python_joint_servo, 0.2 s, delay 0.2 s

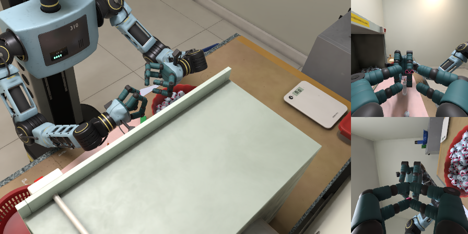R joints 33 5 -12 95 102 -67 124, 515 25 231, 7 98 21, 1 21 -98, 0, tips 19 -7 109, 19 7 109, -19 7 110, -19 -6 110. L joints 40 20 -12 92 -65 79 -143, 498 51 245, -7 -100 7, -100 7 0, 24, tips 19 20 109, 19 -20 109, -19 -20 109, -19 20 109. Torso joints 509. Camera 1097 -513 1062, -41 50 -76, 71 70 8
right.servo_j([0.572, 0.088, -0.213, 1.652, 1.782, -1.172, 2.157])
right.gripper.move(0.000)
right.move_thumb(0.019, -0.007, 0.109)
right.move_index(0.019, 0.007, 0.109)
right.move_middle(-0.019, 0.007, 0.110)
right.move_ring(-0.019, -0.006, 0.110)
left.servo_j([0.703, 0.346, -0.207, 1.607, -1.129, 1.378, -2.494])
left.gripper.move(0.024)
left.move_thumb(0.019, 0.020, 0.109)
left.move_index(0.019, -0.020, 0.109)
left.move_middle(-0.019, -0.020, 0.109)
left.move_ring(-0.019, 0.020, 0.109)
torso.move(0.509)

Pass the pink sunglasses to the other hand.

right.move_thumb(0.019, -0.006, 0.108)
right.move_index(0.019, 0.005, 0.108)
right.move_middle(-0.019, 0.004, 0.108)
right.move_ring(-0.019, -0.003, 0.108)
left.servo_j([0.717, 0.299, -0.262, 1.624, -1.177, 1.318, -2.477])
